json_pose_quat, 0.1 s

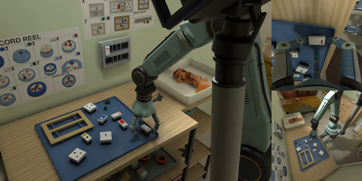R 354 78 38, 0 0 -100, -91 41 0, 62, tips 0 -39 146, 34 20 146, -33 20 146. Base. Camera -199 530 663, 68 -51 -53, -59 -81 1
{"arm": {"position": [0.354, 0.078, 0.038], "rotation": [0.000, -0.543, 0.840, 0.002], "gripper": 0.062, "thumb": [0.000, -0.039, 0.146], "index": [0.034, 0.020, 0.146], "middle": [-0.033, 0.020, 0.146]}, "base": [0.000, 0.000, 0.000]}

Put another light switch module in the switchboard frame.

{"arm": {"gripper": 0.057, "thumb": [0.000, -0.034, 0.146], "index": [0.029, 0.017, 0.146], "middle": [-0.028, 0.017, 0.146]}}
